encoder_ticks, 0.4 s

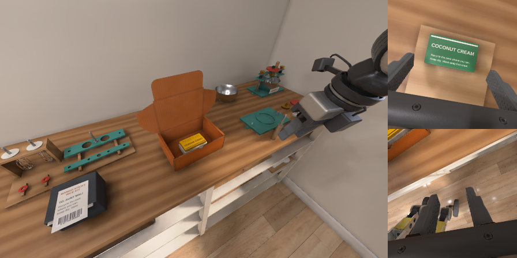R joints 120 72 -104 129 99 -81 41, 372 -244 246, 25 14 -96, 27 -96 -7, 41. L joints 112 107 -123 54 107 -49 -29, 241 793 76, 44 24 -87, 49 -87 0, 110. Torso joints 486. Base. Head 0 42. Camera 123 0 486, 74 0 -67, 0 -100 0
3416,2872,867,3516,3171,1122,2518,41,3321,3262,645,2663,3261,1490,1720,110,486,0,0,2048,2049,2527

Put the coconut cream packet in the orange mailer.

3416,2872,867,3515,3171,1122,2518,41,3422,3279,509,2650,3338,1596,1641,110,486,0,0,2048,2049,2527
